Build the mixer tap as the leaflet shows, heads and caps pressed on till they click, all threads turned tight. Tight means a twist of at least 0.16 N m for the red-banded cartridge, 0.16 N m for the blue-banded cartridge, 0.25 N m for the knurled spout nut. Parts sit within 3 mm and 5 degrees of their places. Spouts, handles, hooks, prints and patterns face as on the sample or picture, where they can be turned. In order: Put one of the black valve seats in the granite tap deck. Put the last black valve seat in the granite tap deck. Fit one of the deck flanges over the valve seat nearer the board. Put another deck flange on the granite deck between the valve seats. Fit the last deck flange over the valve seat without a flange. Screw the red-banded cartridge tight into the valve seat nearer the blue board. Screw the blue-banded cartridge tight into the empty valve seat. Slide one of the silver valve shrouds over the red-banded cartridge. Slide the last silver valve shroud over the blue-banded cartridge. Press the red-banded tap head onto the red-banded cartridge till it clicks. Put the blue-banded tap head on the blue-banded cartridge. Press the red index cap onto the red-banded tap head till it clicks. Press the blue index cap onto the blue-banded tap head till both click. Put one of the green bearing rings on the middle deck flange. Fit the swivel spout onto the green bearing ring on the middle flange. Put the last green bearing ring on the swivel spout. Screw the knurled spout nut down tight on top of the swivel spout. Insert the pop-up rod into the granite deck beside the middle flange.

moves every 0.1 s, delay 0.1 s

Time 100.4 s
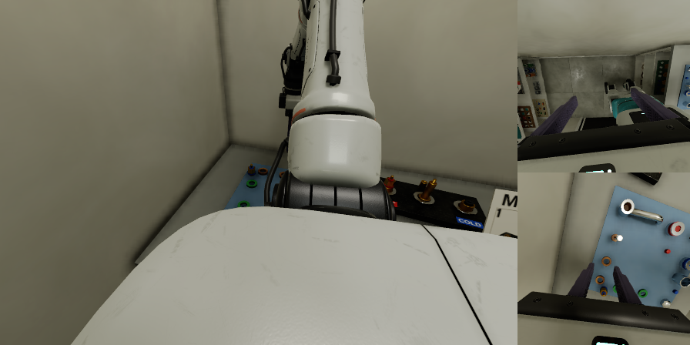C537 R526598415501600500489500401047e527496348 L432509191500600500519500598128e469477136 E421537

R445507500500476501500
R447509500500476501500
R456519499500477501500
R468529500500477501500
R483527500501481501500
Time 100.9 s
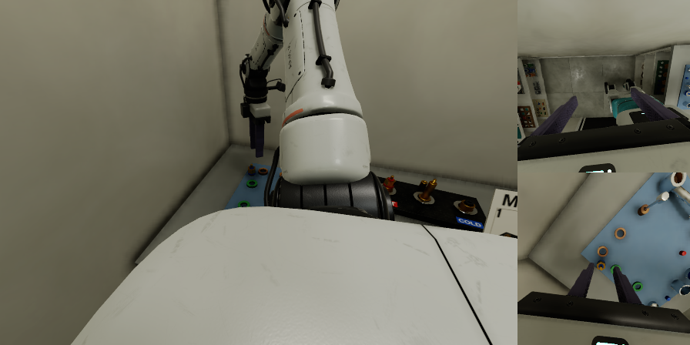C537 R500606415501600499534499406047e519500352 L432509191500600500519500598128e469477136 E421537

R494520500501486501500
R499510500500492501500
hold
hold
hold
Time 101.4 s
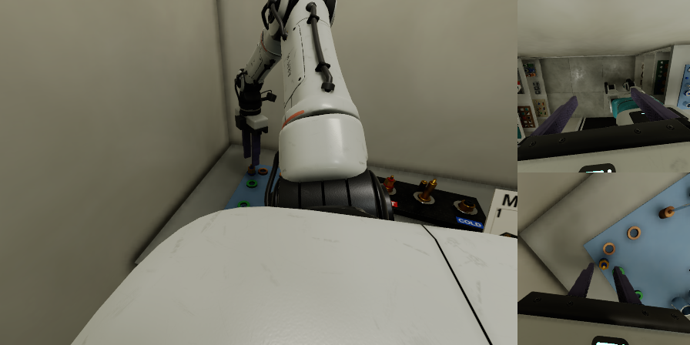C537 R497613415500600500551500414047e518506355 L432509191500600500519500598128e469477136 E421537

R500505500
R500512500501499500500
R501519500
R501523499
R500519500
R500512500
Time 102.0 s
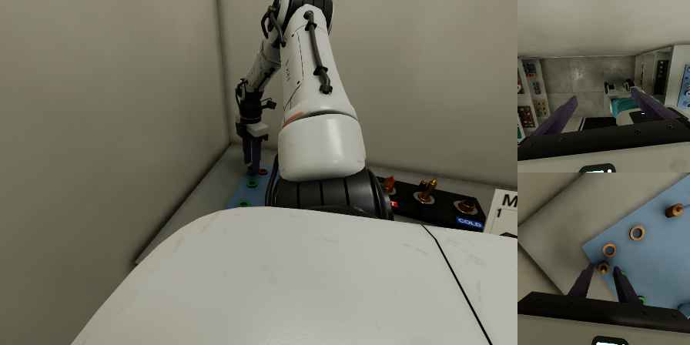C537 R497620415500600500552501414047e518509357 L432509191500600500519500598128e469477136 E421537

R499505500500500500500
R500502500
hold
R501500500500500500470
hold
